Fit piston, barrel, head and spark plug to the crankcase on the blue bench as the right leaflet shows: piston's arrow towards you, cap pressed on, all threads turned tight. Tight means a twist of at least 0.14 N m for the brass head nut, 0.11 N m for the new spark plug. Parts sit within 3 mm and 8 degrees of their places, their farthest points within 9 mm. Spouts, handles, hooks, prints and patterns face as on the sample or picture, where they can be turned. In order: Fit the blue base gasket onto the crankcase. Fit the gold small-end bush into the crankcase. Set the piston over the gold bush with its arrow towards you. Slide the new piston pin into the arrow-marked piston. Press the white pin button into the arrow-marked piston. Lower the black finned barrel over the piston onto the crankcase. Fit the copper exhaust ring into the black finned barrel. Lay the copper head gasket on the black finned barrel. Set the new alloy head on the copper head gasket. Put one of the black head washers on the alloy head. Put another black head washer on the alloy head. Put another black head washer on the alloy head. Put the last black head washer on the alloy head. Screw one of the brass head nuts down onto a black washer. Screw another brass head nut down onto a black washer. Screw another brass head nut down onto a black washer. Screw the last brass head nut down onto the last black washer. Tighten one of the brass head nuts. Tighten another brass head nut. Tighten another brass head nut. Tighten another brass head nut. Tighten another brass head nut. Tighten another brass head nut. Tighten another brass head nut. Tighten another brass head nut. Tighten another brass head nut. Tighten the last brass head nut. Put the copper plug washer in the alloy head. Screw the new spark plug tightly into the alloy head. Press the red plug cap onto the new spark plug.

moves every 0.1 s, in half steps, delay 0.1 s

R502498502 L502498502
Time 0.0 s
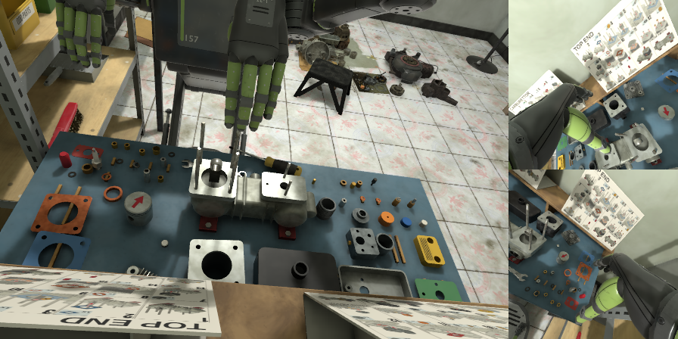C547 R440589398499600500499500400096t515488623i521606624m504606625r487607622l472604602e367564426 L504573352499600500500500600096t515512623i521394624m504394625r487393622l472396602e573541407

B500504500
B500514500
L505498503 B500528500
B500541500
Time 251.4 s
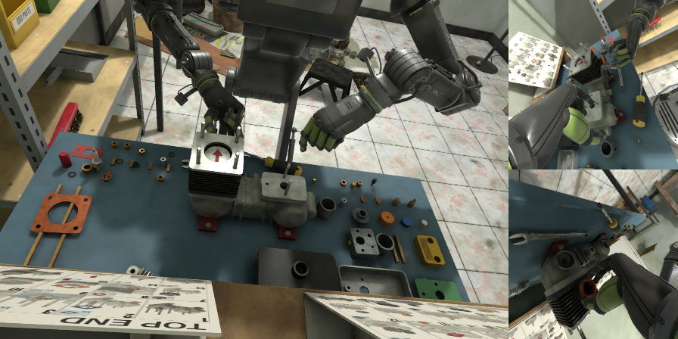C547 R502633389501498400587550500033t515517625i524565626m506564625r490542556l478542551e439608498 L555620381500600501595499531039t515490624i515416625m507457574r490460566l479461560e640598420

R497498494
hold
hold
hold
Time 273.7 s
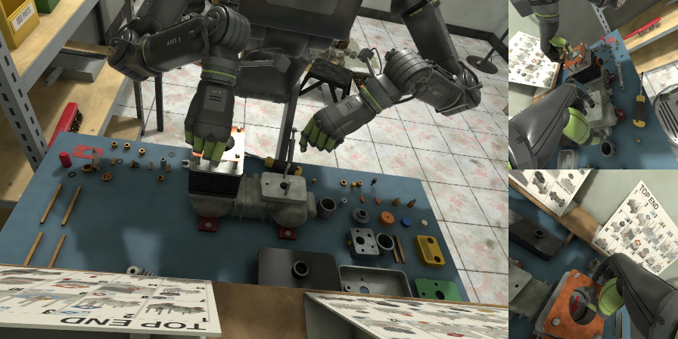C547 R498613356498600496496496400004t517533606i518559609m506544566r490542558l478541553e447608420 L556620380500600501595499531039t515490624i515416625m507457574r490460566l479461560e640598420

R500514502500500512500
R502508502500500518500t501501498i501496497
R502506502501502524500
R503508504501502528500
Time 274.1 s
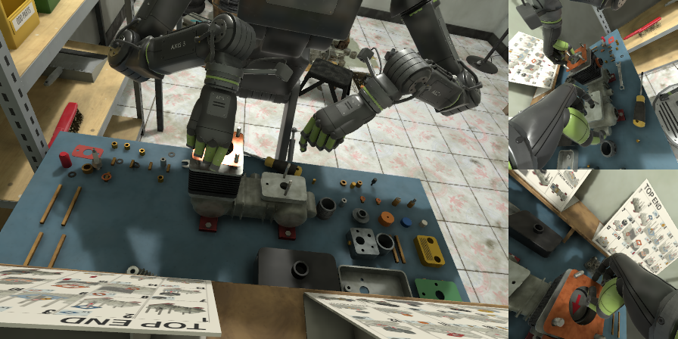C547 R498616356488599496496495400004t517533606i518559608m506544566r490542558l478541553e449607418 L556620380500600501595499531039t515490624i515416625m507457574r490460566l479461560e640598420

R503510504501500528500
R505512503503500526500
R505512503502502522500
R502510502501500516500
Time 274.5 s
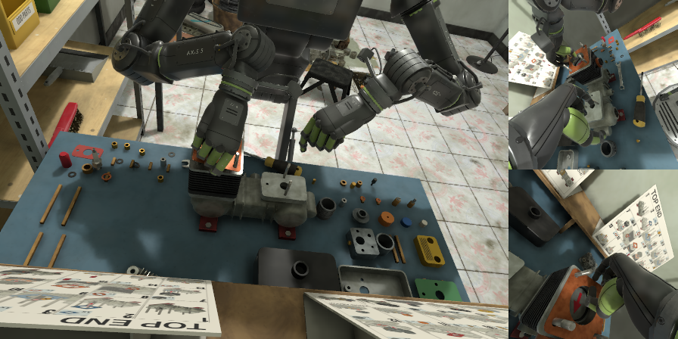C547 R498618357468595497496496400004t517533605i518560608m506544566r490542558l478541553e453606414 L555620380500600501595499531039t515490624i515416625m507457574r490460566l479461560e640598420

R500506502500500510500
R500502502
hold
hold
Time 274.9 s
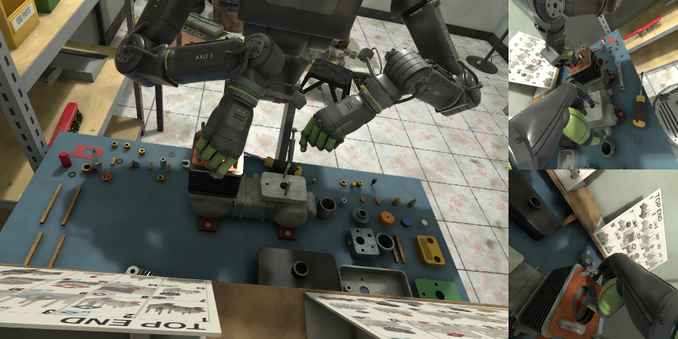C547 R498619357463593497496495400005t517533605i518561608m506544566r490542558l478541553e454606413 L556620380500600501595500531039t515490624i515416625m507457574r490460566l479461560e640598420

Rt500501500i500497499
R500500502500500500500t499500500i500499500
Rt500498500i500502500
Rt500495501i500504500
Rt500495501i499505500
Rt500497500
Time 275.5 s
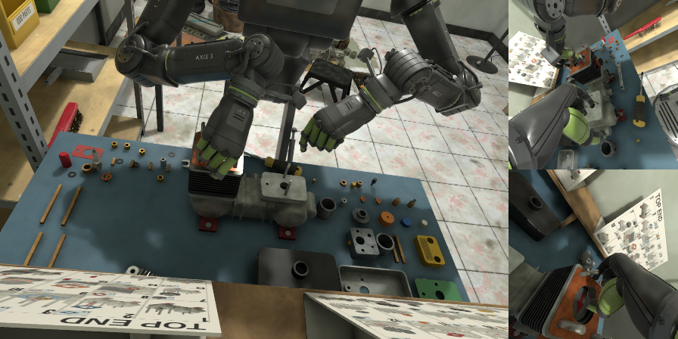C547 R498620357463593497496496400009t517529606i518563608m506544566r490542558l478541553e454606413 L556620380500600501595499531039t515490624i515416625m507457574r490460566l479461560e640598420

Rt500500499
Ri500502500
R498488500i500502500m500500503r500500502l500500502
R500466500t500500501i500501500m500499505r500499505l500499504e482460471
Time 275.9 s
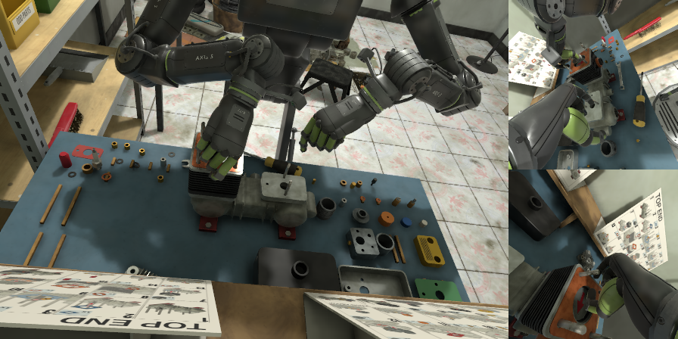C547 R498619357463593497496496400012t517528605i517567608m506544567r490542559l478541554e454605413 L556620380500600501595500531039t515490624i515416625m507457574r490460566l479461560e640598420

R502450502m500500506e461414445
R498448502t500499501m500500505r500499504l501499503e454396444
R494462503r500500502l501499503e471424465
Rr500500502l500500502e487466486
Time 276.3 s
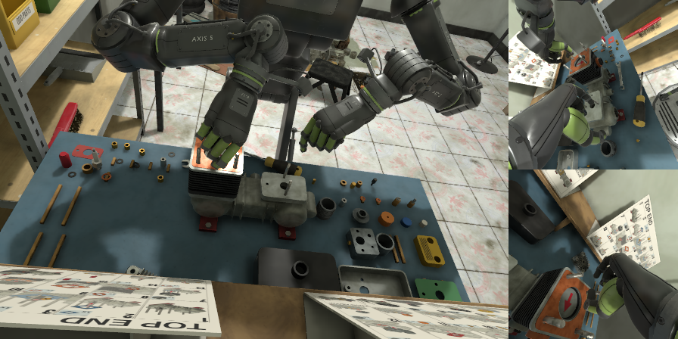C547 R498610357462593497496495400013t517527607i517567608m506544573r490541564l479539558e446587403 L556620380500600501595499531039t515490624i515416625m507457574r490460566l479461560e640598420

R500494502l500500501
hold
hold
Rt501499501i500502501m500500501
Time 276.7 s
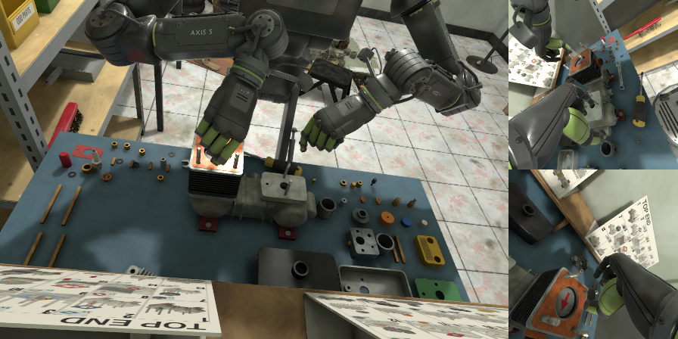C547 R498609357462593497496495400013t517527607i517567608m506544574r490541565l478539559e446586402 L556620380500600501595499531039t515490624i515416625m507457574r490460566l479461560e640598420

Rt501488510i499516506m499503512r500499506l501500501
Rt500467515i500539507m498527535r499509529l501499515
Rt498449504i503553499m497565537r496545547l497520541
Rt495452489i505540493m499577518r497578534l492563538
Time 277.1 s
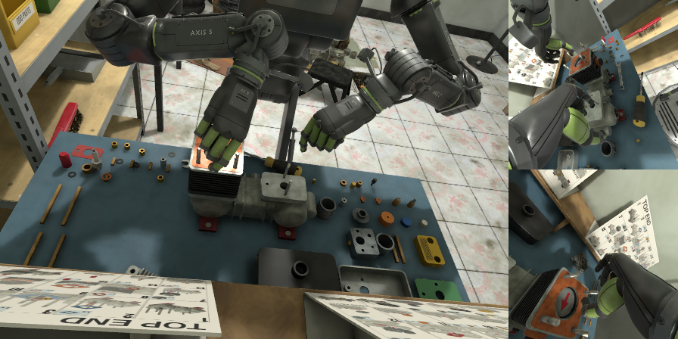C547 R498609357463593497496495400081t517494622i517607616m504572611r489552599l479540581e446586402 L556620380500600501595499531039t515490624i515416625m507457574r490460566l479461560e640598420

Rt496471486i504523491m500553499r499577506l489583506
Rt500487491m500527492l493561482
Rm500510496r501518491l499525481
Rt502497497l501506493
